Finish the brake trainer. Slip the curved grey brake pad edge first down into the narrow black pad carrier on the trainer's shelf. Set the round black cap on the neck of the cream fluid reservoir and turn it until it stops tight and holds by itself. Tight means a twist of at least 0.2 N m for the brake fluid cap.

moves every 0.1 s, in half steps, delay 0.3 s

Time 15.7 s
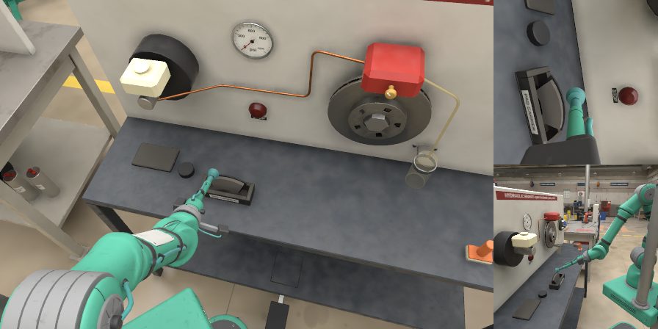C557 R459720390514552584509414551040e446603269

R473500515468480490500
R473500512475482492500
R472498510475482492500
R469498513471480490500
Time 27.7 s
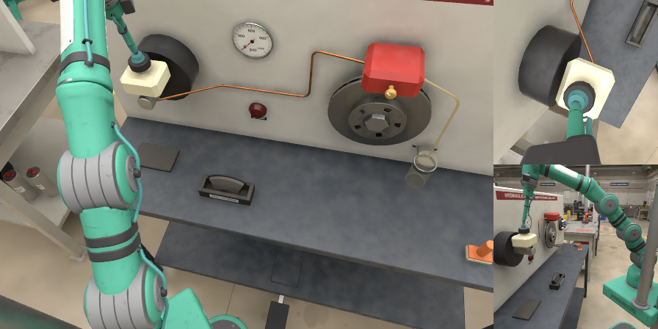C557 R424648426498597523519523404000e437617324

R500518506498576520500
R500518506497578521500
R500518506498578520500
R500518506497578521500
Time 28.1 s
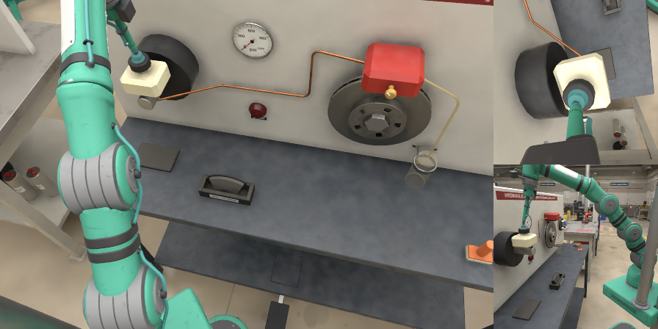C557 R424648426497597524460520411000e437617323

R500518506498578523500
R500516506500576521500
R498516504498570520500e502496496
R495508504500546513500e500498500
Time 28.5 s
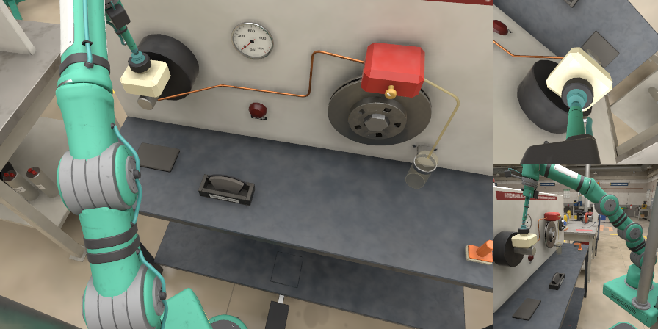C557 R424649426498597523415510448000e437618324

R494496502502520506500e498498501
R494492502e499496496
Re499490493
R494492500e499488493
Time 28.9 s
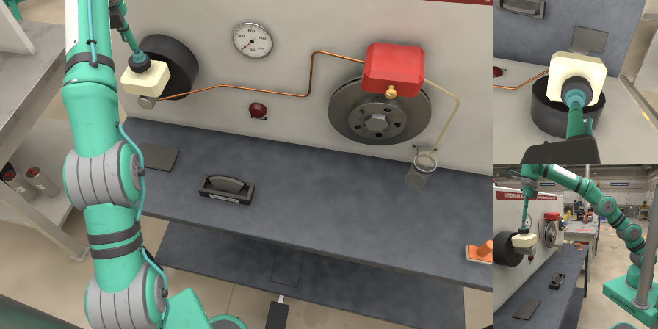C557 R425649426497598522400499491000e437619326

Re499488493
hold
hold
R493492501501502502530
hold
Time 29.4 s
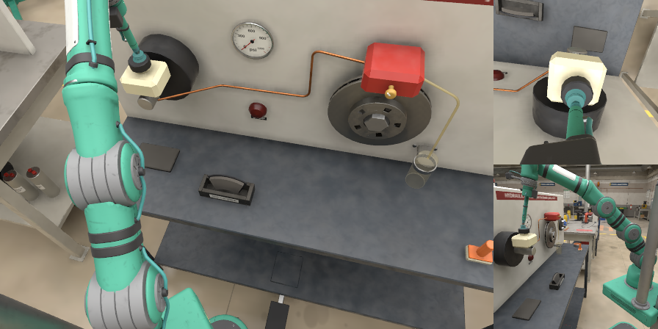C557 R425649426497598522400499493000e437620326

hold
hold
hold
hold
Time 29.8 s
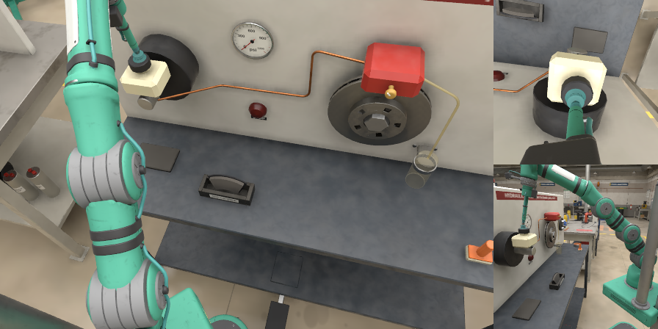C557 R424648426497598521400499493040e437621327

hold
hold
hold
R502490496
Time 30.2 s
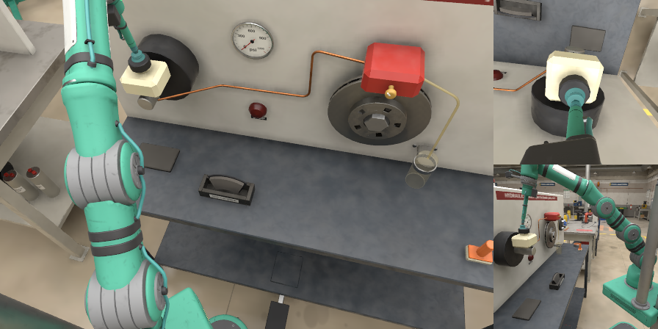C557 R424647427497597522400498494040e437620327

R501476492
R503470479
R506468461
R507470447
R506482442e510440419
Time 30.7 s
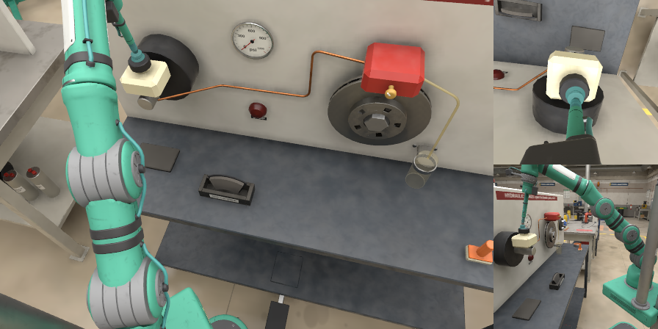C557 R424645426497597522400498494040e436621328

R506490442
R508490438
R509488430
R511486423
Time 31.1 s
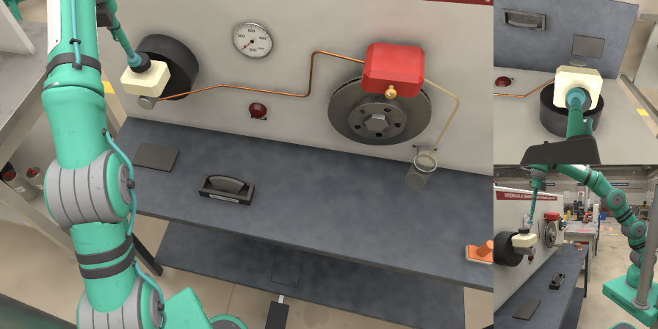C557 R425640415497597523400498494040e438611314

R510488431500500500500
R507490450
R504494471
hold
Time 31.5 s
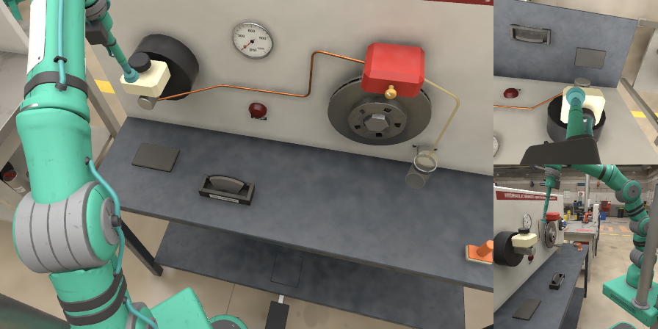C557 R427638399497597523400498494040e440601296

hold
hold
hold
hold
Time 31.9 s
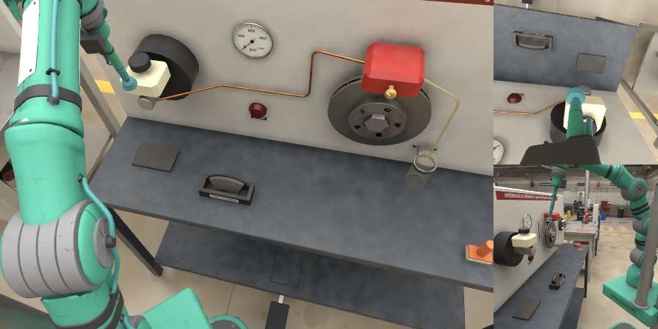C557 R428637394497597523400498494040e441599288

hold
R502496496
hold
hold
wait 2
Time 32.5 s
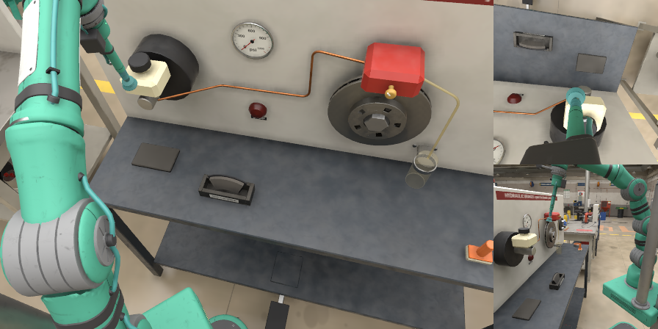C557 R428637394497597523400498494040e441599288

hold
hold
hold
hold
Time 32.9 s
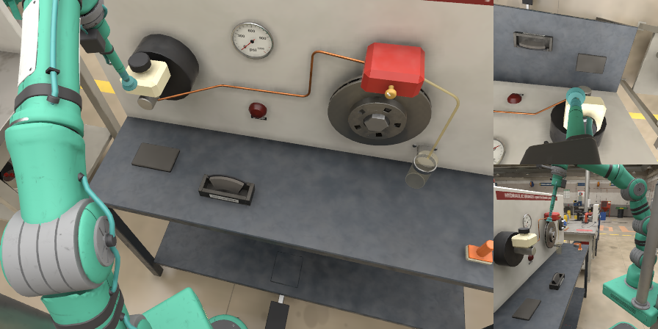C557 R428637394497597523400498494040e441599288

hold
hold
hold
hold
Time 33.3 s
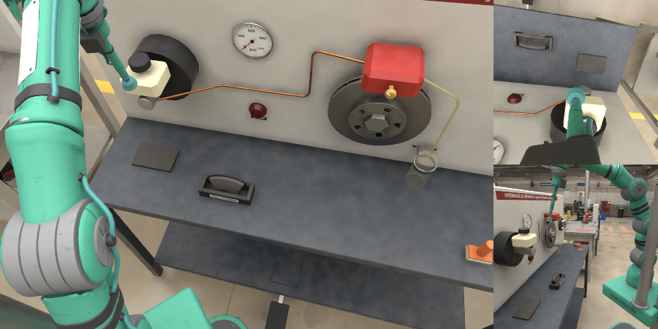C557 R428637394497597523400498494040e441599288

hold
hold
hold
hold
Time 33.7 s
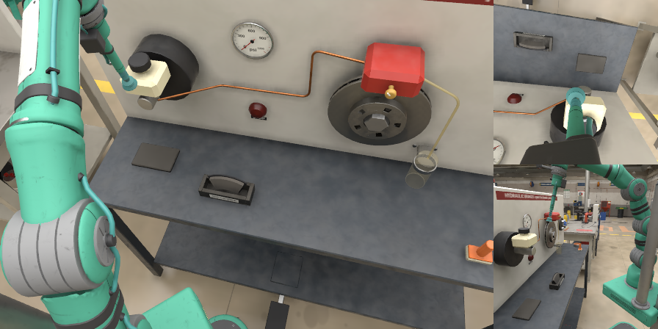C557 R428637394497597523400498494040e441599288

hold
hold
hold
hold
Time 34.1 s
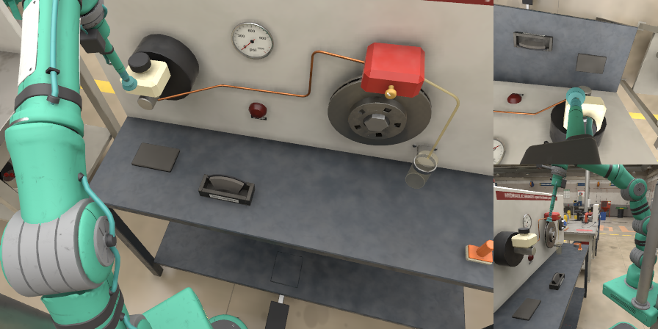C557 R428637394497597523400498494040e441599288

done
